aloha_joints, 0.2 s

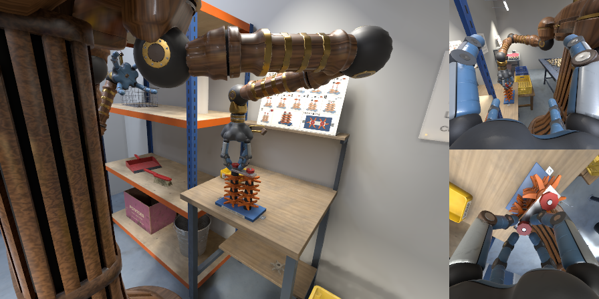R joints 51 96 -106 137 82 -75 -88, 463 -166 197, 0 0 -100, -99 10 0, 41, tips 0 -30 179, 31 0 179, 0 31 179, -31 0 179. L joints 89 30 -38 134 151 -97 106, 300 304 549, -6 -100 4, -74 7 67, 195, tips 0 110 179, 110 0 179, 0 -110 179, -110 0 179. Torso joints 402. Base. Camera -200 -653 495, 74 61 -28, 65 -76 4
[1.556, 0.524, -0.664, 2.336, 2.629, -1.696, 1.850, 1.00, 0.000, 0.110, 0.179, 0.110, 0.000, 0.179, 0.000, -0.110, 0.179, -0.110, 0.000, 0.179, 0.882, 1.668, -1.846, 2.389, 1.433, -1.315, -1.528, 0.21, 0.000, -0.030, 0.179, 0.031, 0.000, 0.179, 0.000, 0.031, 0.179, -0.031, 0.000, 0.179, 0.402, 0.000, 0.000, 0.000]

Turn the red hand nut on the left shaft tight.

[1.554, 0.531, -0.662, 2.336, 2.632, -1.689, 1.852, 1.00, 0.000, 0.110, 0.179, 0.110, 0.000, 0.179, 0.000, -0.110, 0.179, -0.110, 0.000, 0.179, 0.875, 1.697, -1.852, 2.390, 1.447, -1.291, -1.934, 0.21, 0.000, -0.030, 0.179, 0.031, 0.000, 0.179, 0.000, 0.031, 0.178, -0.030, 0.000, 0.179, 0.399, 0.000, 0.000, 0.000]
